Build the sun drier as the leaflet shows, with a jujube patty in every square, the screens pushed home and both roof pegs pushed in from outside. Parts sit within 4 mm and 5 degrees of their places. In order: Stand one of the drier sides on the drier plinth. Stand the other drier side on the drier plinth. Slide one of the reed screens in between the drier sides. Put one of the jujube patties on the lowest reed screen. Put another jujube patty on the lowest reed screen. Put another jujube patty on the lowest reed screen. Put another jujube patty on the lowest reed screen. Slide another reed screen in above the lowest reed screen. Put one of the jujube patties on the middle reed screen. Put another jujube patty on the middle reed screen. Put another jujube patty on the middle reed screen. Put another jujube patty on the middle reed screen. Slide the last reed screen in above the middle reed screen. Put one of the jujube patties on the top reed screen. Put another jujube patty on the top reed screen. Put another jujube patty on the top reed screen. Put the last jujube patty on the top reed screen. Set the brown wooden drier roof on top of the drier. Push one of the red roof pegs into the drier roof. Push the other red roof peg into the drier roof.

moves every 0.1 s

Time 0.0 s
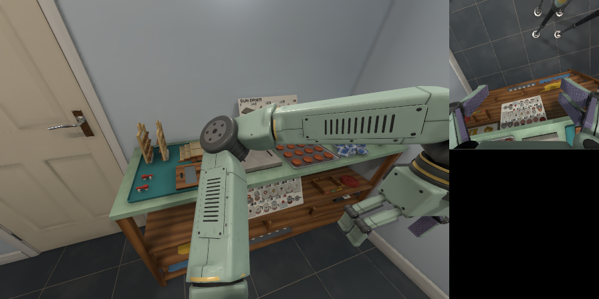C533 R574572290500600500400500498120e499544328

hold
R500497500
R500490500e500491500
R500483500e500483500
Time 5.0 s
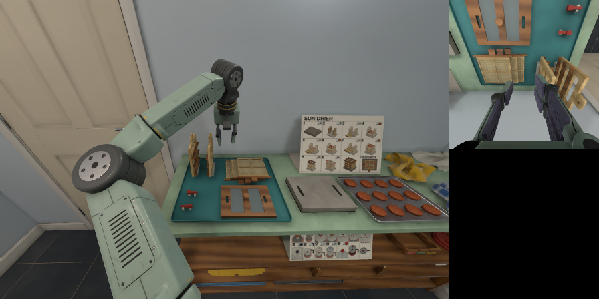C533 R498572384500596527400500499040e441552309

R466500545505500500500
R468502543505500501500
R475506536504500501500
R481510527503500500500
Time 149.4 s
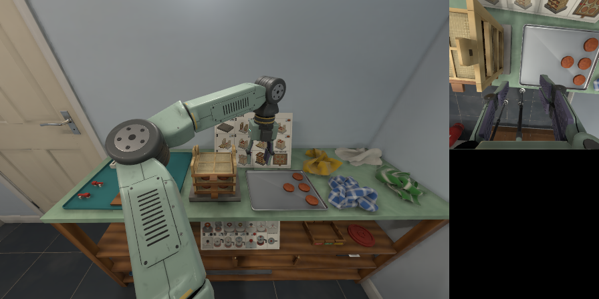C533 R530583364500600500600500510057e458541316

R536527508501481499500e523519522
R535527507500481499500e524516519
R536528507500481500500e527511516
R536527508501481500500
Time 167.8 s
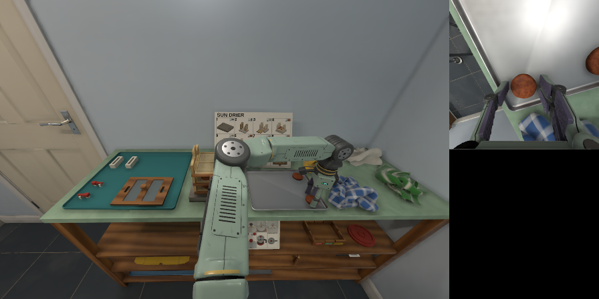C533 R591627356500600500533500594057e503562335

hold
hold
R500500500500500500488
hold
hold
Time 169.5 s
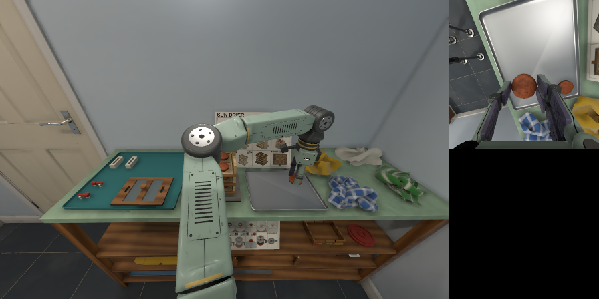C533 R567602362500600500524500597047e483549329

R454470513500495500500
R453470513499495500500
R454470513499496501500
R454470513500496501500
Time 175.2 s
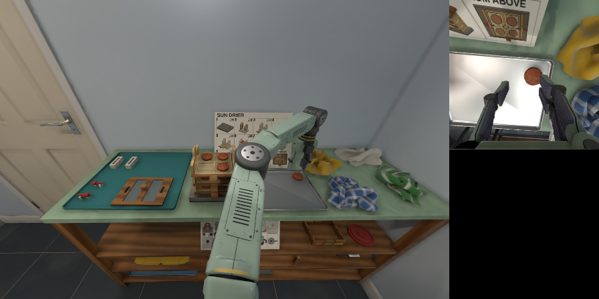C533 R586614391500600500600500507057e519566333

R514508501500507499500
hold
R500500501
hold
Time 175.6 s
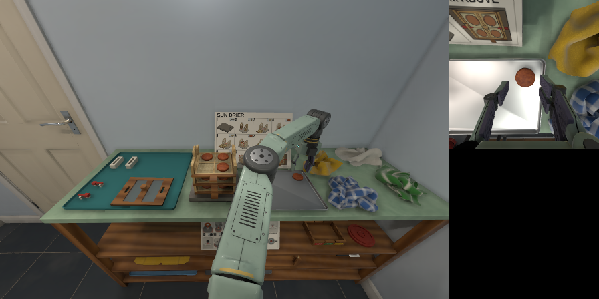C533 R590616392500600500600500501057e523567332

R500502500
R500513501
R500525501
R501527501
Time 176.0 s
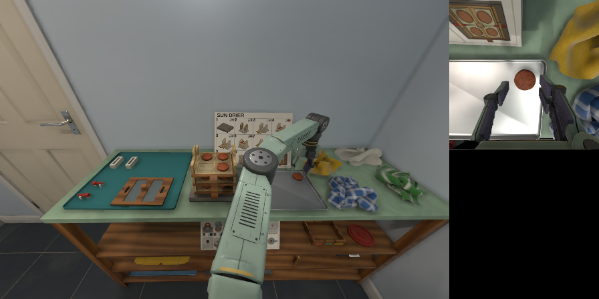C533 R590622392500600500600500501057e522570333

R500521500
R500511500
hold
R500500500
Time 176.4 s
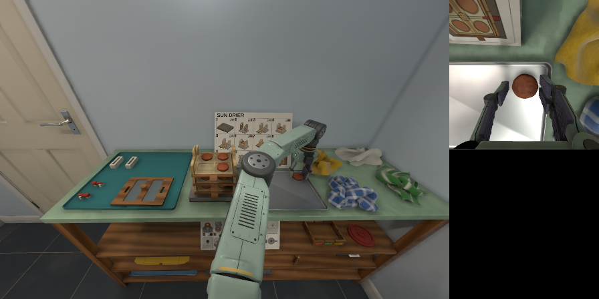C533 R590628392500600500600500501057e522572333

hold
R500500500500500500488
hold
hold
hold
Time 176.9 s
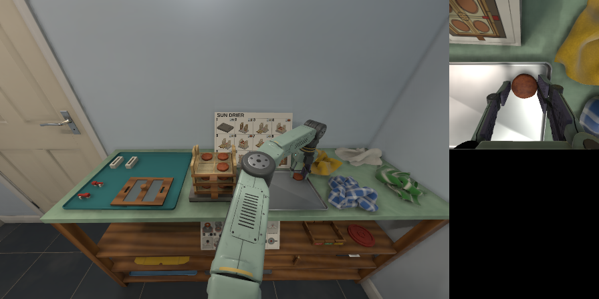C533 R590628392500600500600500501049e522572333

hold
hold
R500498500500499500497
R500486500500497500500
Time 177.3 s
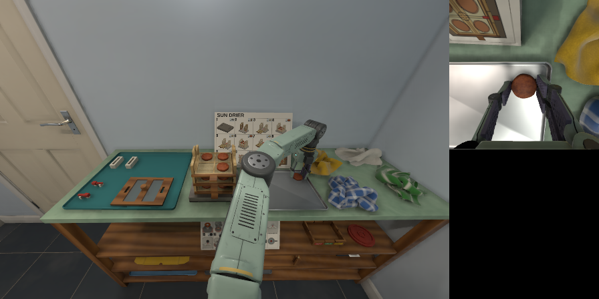C533 R590627392500600500600500501047e522572333

R498474499500494500500
R487468497501490500500
R474469495500486500500
R463470493500483500500
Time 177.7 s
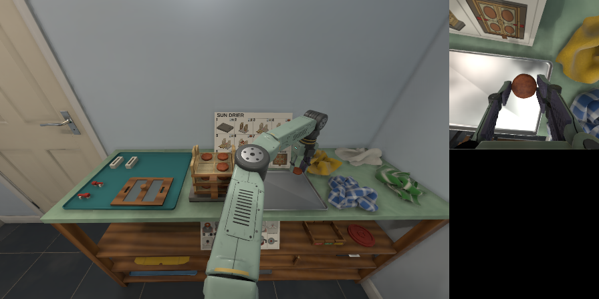C533 R585615391500600501599500516047e515566334

R459471492499482500500
R457471491499482500500
R457472491499482500500e457487497
R457472491499481501500e461488495
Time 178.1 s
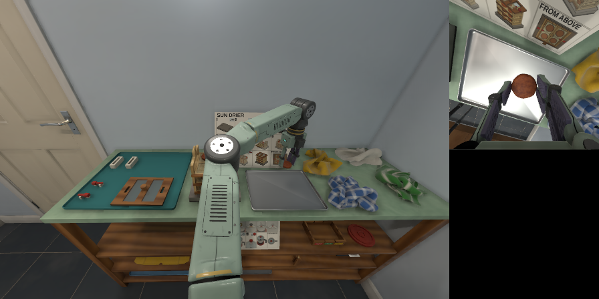C533 R567603387501600501591499541047e495559334

R457472491499481501500
R457472491499481500500
R457472491499482500500
R458472492499482500500
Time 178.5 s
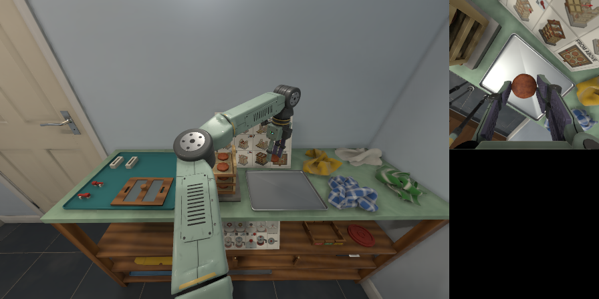C533 R549591383500600501576499565047e479552329

R457472491499481500500
R456471491499481500500
R456472491499482501500
R457474491499482501500
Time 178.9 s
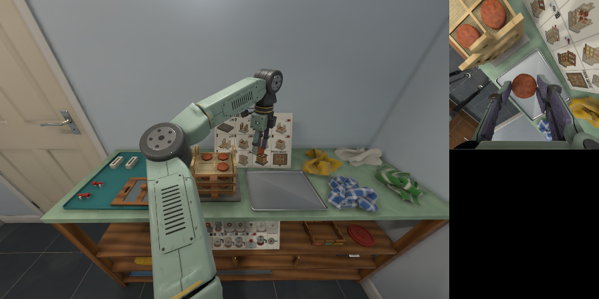C533 R532580379501600501558499581047e465545322

R455475491499481500500
R454481491500482500500
R452488490500482500500
R449497490499481500500
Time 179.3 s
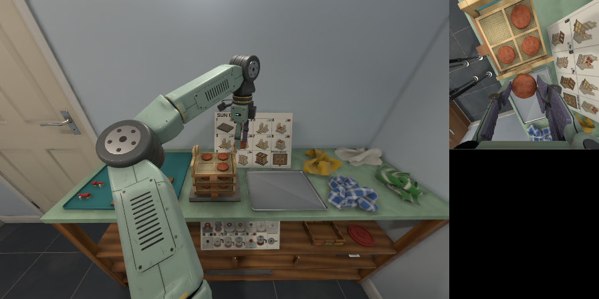C533 R513571375500600501534499594047e452540312

R450505490499481500500e468504477
R453514491499482501500
R454520491499483501500
R457524491500489500500
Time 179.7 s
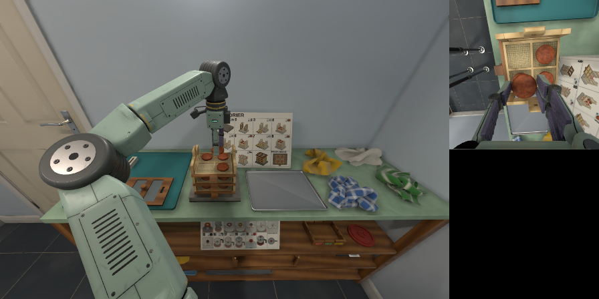C533 R489575370500600500503500600047e438543301

R463527492500495500500
R478530496
R493530499
R500524500
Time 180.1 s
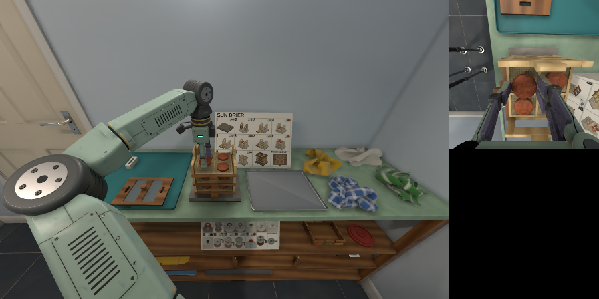C533 R479588368500600500499500600047e430549295

R500517500
R500508500
hold
hold
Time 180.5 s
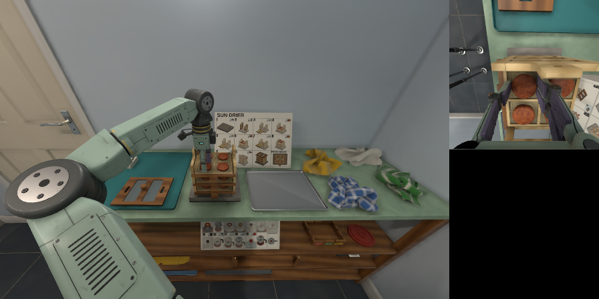C533 R479593368500600500499500600047e429551295

R500499500500500500510
hold
R500500500
hold
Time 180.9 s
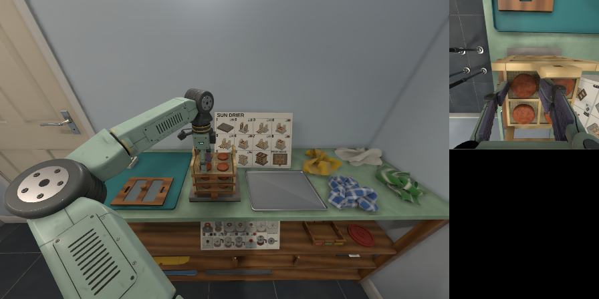C533 R479592368500600500499500600057e429551295

R500498500
R500487500
R499473500e505491501
R497460499
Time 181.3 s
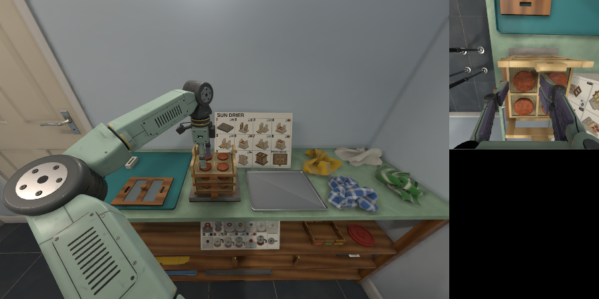C533 R479584368500600500499500600057e430549295

R492454497
R478459492
R463473488
R454495486
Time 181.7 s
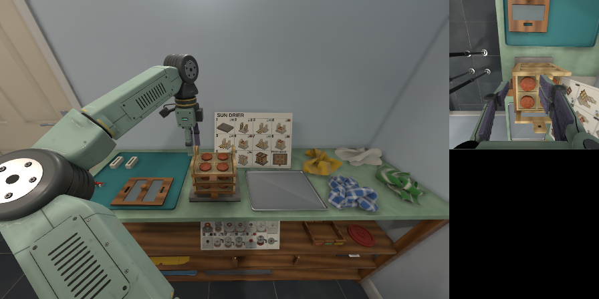C533 R467570364500600501499499600057e431542290

R454516486500501500500
R462534487e476525478
R469544490
R474550492e483519479
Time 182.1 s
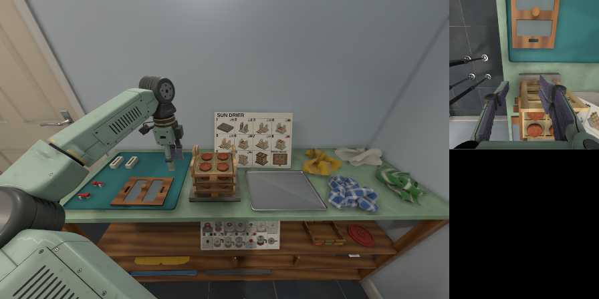C533 R453582360500600501500499600057e421551280

R476549492e487511477
R476550491e488515481
R477548492500501500500
R480542494
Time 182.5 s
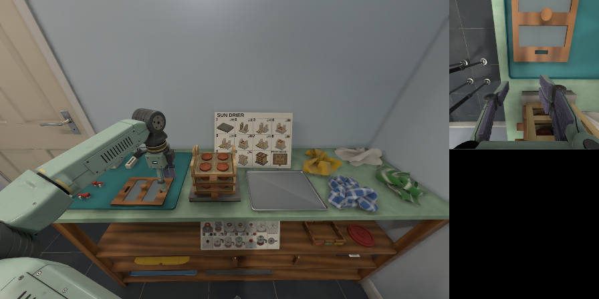C533 R441606356500600500501500600057e415558271

R484534495
R492519497
hold
hold
hold
